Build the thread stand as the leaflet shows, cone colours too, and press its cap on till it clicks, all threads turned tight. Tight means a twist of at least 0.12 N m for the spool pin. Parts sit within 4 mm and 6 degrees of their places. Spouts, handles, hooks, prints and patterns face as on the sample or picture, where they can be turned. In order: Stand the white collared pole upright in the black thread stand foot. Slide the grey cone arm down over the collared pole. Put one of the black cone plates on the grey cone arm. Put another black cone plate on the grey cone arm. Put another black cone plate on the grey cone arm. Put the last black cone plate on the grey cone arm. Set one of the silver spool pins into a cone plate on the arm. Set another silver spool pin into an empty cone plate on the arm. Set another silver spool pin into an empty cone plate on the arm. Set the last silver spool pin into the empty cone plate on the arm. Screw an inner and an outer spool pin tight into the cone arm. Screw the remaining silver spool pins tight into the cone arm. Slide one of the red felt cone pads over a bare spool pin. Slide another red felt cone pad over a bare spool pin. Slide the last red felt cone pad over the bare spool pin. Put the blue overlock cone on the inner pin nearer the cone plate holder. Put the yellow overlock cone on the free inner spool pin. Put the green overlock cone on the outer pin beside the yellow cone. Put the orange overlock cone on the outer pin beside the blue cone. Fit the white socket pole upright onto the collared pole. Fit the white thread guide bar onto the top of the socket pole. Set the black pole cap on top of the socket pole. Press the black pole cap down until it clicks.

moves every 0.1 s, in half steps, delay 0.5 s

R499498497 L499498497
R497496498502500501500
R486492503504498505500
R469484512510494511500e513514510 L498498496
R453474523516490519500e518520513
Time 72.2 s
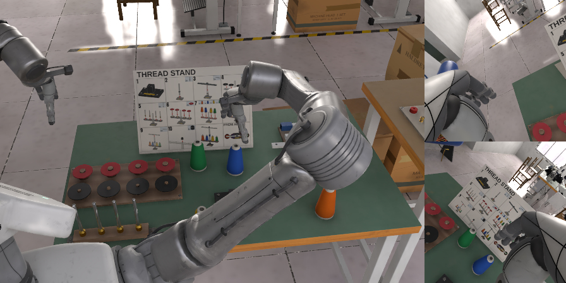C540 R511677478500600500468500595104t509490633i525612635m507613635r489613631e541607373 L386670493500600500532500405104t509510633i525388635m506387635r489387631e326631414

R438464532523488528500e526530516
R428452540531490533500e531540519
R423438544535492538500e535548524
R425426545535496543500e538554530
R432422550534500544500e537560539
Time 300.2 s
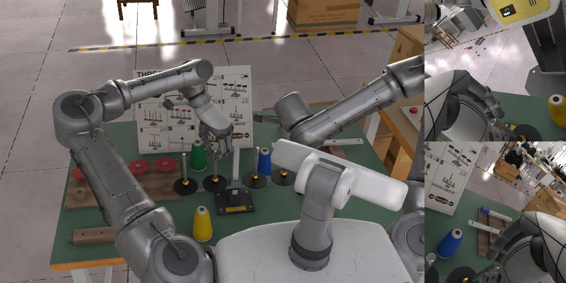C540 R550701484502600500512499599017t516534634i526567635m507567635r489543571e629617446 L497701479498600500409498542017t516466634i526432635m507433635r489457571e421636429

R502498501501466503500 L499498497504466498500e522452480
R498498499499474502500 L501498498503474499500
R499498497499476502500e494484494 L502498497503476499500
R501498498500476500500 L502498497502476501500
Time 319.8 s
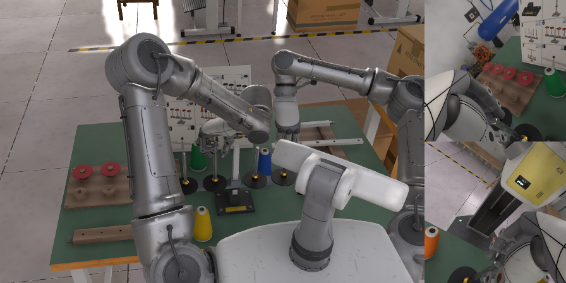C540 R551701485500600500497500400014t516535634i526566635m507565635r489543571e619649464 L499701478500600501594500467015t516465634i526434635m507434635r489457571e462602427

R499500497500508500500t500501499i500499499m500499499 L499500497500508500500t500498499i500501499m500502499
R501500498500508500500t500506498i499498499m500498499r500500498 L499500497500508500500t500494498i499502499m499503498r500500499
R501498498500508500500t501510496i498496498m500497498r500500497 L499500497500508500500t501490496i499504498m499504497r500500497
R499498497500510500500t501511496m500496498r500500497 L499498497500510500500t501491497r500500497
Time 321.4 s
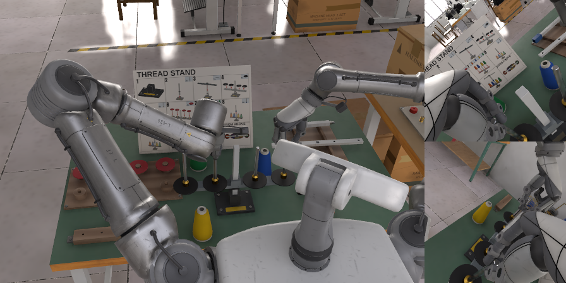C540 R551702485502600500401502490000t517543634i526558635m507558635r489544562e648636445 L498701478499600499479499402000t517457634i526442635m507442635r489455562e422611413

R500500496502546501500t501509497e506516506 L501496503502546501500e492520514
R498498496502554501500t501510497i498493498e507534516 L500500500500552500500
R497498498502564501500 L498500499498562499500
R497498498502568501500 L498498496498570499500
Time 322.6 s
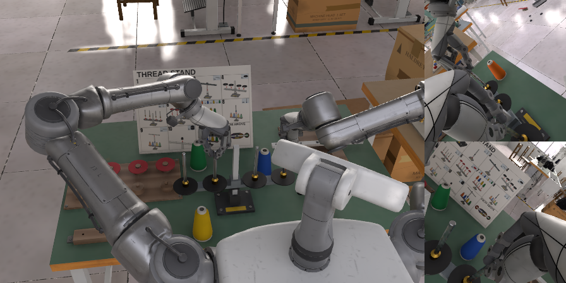C540 R551701484499600500495500600000t518544634i526558636m506556634r489547560e639627447 L497701479500600501403499526000t517457633i526442635m507443635r489453560e417635425

hold
Lt500495499i499504499m500502499
Rt500506498i498495498m500498499 L499498497502500501500t500495499
Rt500507497i498494498 Lt500495499
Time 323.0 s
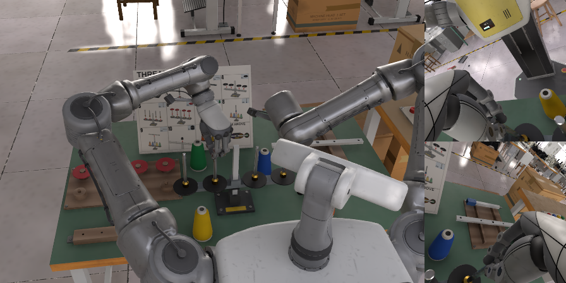C540 R550702485500600501564500577000t518545634i527558636m506555634r489547560e616619453 L498701479501600500447501585000t517457633i526442635m507443635r489453560e431642439

Rt501509497m500497499 Lt500494498m500503499
Rt501510497i498493498
Rt501510497
R502498497500510500500t501510497 L501498498500510500500t500493498i498505498m500504498
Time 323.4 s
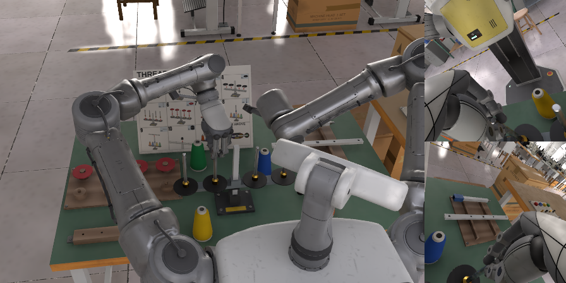C540 R550701484501600500567499574000t518544634i527558635m506555634r489547560e614619453 L498701479500600500451500587000t517457634i526441636m507442635r489453560e432643440

R502498497500526500500t501510496 L501496498502524501500t500493498
R501498498500534500500 L498496499502534501500t500493498
R501496498500534500500 L499498497500534500500t500493497i499506498m500504498e530502516
R501496498500524500500t501509497i498494498 L499498497500524500500
Rt501510497 L499496497501512503500t501492497m500505498
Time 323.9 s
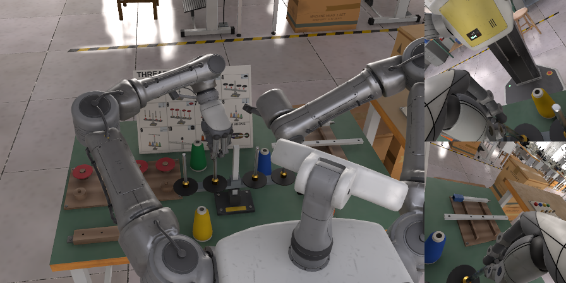C540 R550701484501600500569499572000t517544634i527557636m507555634r489547560e614618453 L498701479500600500453500588000t517456634i526441636m507442635r489453560e433643440

Rt501510497 Lt501491497i498506498
Rt501511497 L499496497500500500500t501491497
R504498498500502500500t501511496 Lt501491497
R503498499500504500500t501508497i498496498m500499499r500499501 L499496497500502500500t500493498i499505498m500503498r500501501
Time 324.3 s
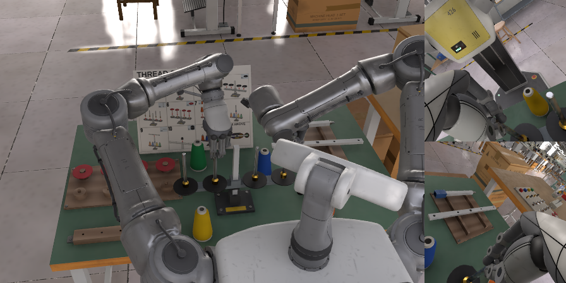C540 R550701484500600500584500555000t517544634i527557636m507555634r489547560e609618454 L498701480500600500474500596000t517456633i526441636m507443635r489453560e437643442

R503498499498508499500t500501499i499502499m500505500r500498505e490498501 L500496496500508500500t499500499i500499499m500497499r500502505
R503498499498504499500t499493500i500508500m500511501r500499507 L500496496500504500500t499507501i500493500m500492500r500503508
R503498499500492500500t498491500i500511500m500512501r500500508 L499496497500490500500t498509501i500492500m500491501r500500507
R502498497499460502500t499491500i499509500m500510501r500499506 L499498497500458500500t498509501i500493500m500492501r500501506
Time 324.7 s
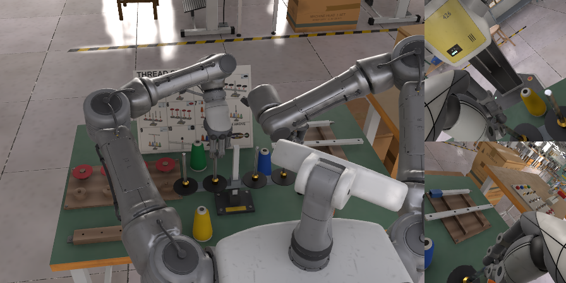C540 R550701484500600500584500554000t517544634i527556636m507554634r489547560e608618454 L498701480500600500475500597000t517456633i526442636m507443635r489453560e437643443

R502498497499420502500t499495500i499504500m500504501r500498504 L498500496500420500500t499504500i500497500m500496500e446494469
R502498497501396503500t500499500m500501500 L498498496500398500500m500499500
R503498495502390501500i500499500r500499501e608530477 L499496494501392498500e425474439
R503498495502390501500m500499500 L499498494501388498500
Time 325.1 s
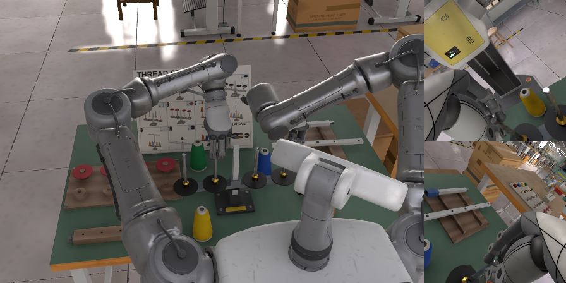C540 R550701485501600500585500553010t516538634i526564635m507564635r489545567e608617454 L498701479500600500475500597010t517462634i526436635m507436635r489456568e437643443

R505500496499390502500 L499498494501388498500e437454426
R506500499499392502500 L500498496501390498500
R506500499501392503500e586530457 L502498497503392499500e478424430
R503498499500406504500 L502498497504408498500
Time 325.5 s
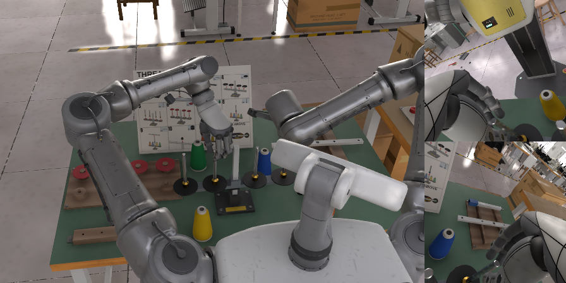C540 R550701484501600499532500595018t516534634i526568635m506568635r489543571e626621450 L497701479499600500420499560017t516466634i526433635m506432635r489457571e424639433

R503496499500432504500 L501496494502432497500e521424459
R502498501501448503500e512492484 L500498496502448497500
R502498501499454502500 L501498498503454499500
R500498500499454502500 L500496496502454501500e545438483
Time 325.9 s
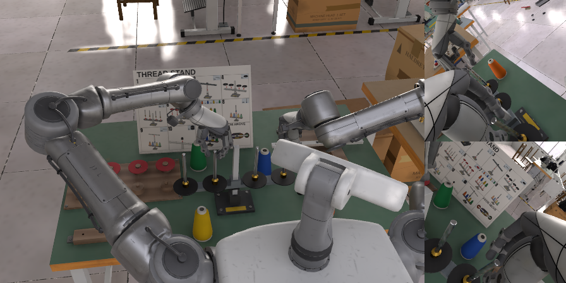C540 R551702484502600499454501589017t516534634i526567635m506567635r489543571e647628442 L497701479498600499401498483017t516466634i526433635m506432635r489457571e414626417

R501498498500450500500 L503498492500450500500e501492494
R500498500500444500500e494512513 L503500492501444498500e460546508
R496498502500440500500e500546526 L498500499503438499500e453566518
R497500501500432500500e502576539 L499498502503430499500
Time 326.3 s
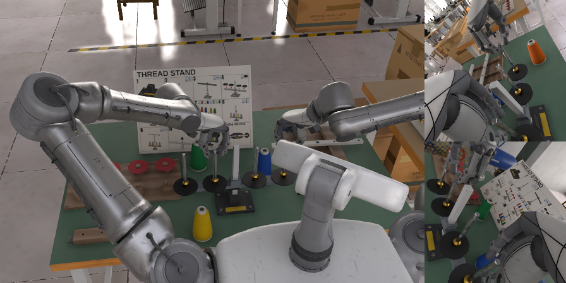C540 R551701484501600499420501560017t516534634i526567635m506567635r489543571e651627438 L497701479500600500418500443017t516466634i526433635m506432635r489457571e421609410

R503500499500414500500 L503498499501414498500
R504498498500396500500 L507496497501398498500
R499498497497390501500 L506498499500392500500
R498498499498390499500 L503498499499390502500e615458554
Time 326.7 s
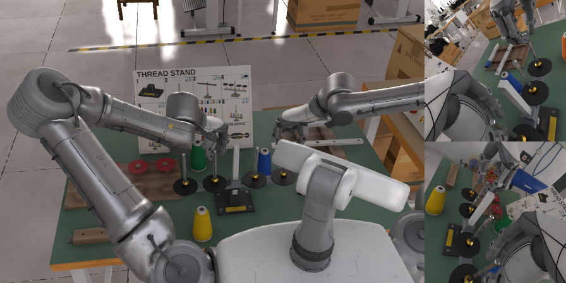C540 R551701485500600500403500524017t516534634i526567635m506567635r489543571e651630440 L497701478499600500448499415017t516466634i526433635m506432635r489457571e417614410

R497500501498390499500e405538563 L503498499499390502500
R498500499499388497500 L502496497501390503500
R497498498499388497500e394508545 L502498497500390504500e622478538
R497498498500402496500 L502500497498404503500e611480526
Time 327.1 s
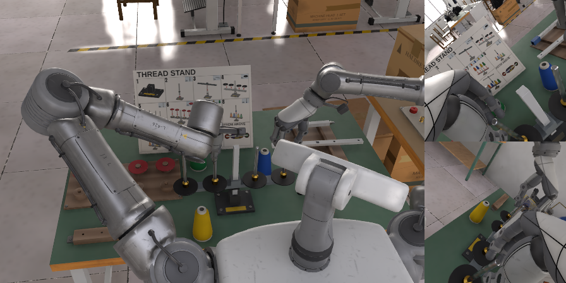C540 R551701485500600500411500455017t516534634i526567635m506567635r489543571e644645451 L498701478501600500517500401017t516466634i526433635m506432635r489457571e427613419

R498498499500444496500 L503498495499444502500
hold
R499498497
hold
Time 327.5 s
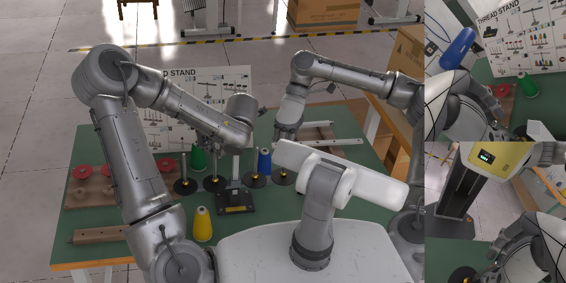C540 R551701485498600499473499404017t516534634i526567635m506567635r489543571e625650462 L498701479501600501583500445017t516466634i526433635m506432635r489457571e451605427

Rt500501500i500497500m500497500 Lt500498500i500503500m500503500
R499500497501504498500t501504500i500495500m500495500 L500500500497504501500t501496500i500505500m500505500
R499498497503506499500i500495500m500495500 L500500500497506501500t501496500i500505500m500505500
R499498497503506499500t501504500i500495500m500495500 L498498499500506500500t501496500i500505500m500505500
